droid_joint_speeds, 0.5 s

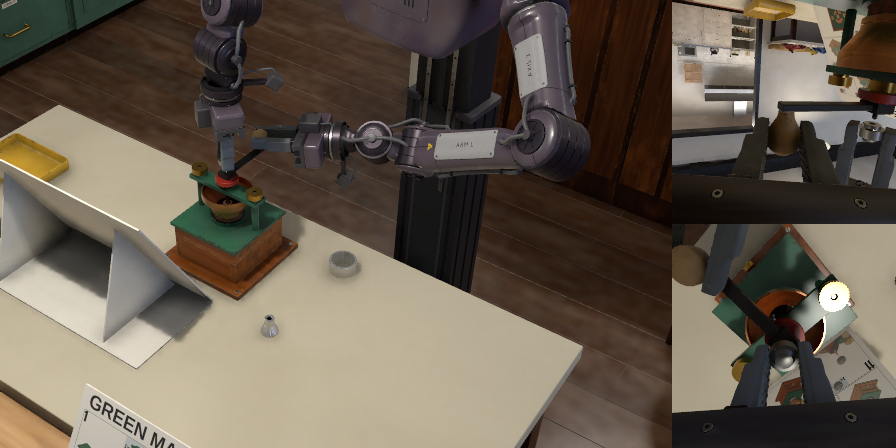R joints 120 16 -131 103 -53 21 -154, 467 -78 216, 0 0 -100, 52 85 0, 23. L joints 57 41 -120 118 39 -9 45, 372 -87 207, 48 -87 -12, 88 48 0, 25. Torso joints 815. Base. Camera 1402 938 1200, -60 -49 -63, -65 76 3

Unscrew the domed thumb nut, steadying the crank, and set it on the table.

[-0.20, 0.71, 0.16, 0.29, -0.36, -0.38, 1.06, 0.88, 0.00, 0.00, 0.00, 0.01, 0.00, 0.00, 0.00, 0.86, -0.002, 0.000, 0.000, 0.000]
